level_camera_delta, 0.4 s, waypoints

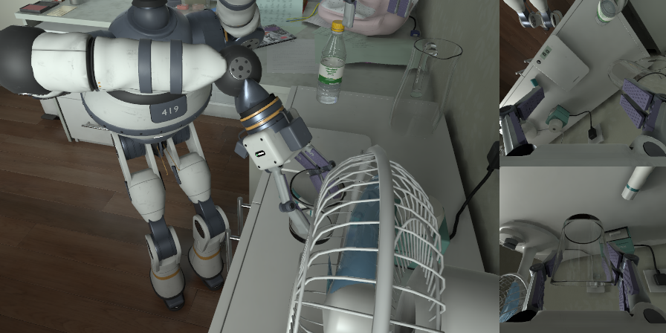R 102 415 392, 52 77 -37, 59 -1 81, 75. L 240 261 742, 0 100 0, 86 0 52, 120. Camera 1348, 0 65 76, 100 0 0

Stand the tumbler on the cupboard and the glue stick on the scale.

R487549457499516500487 L500500500
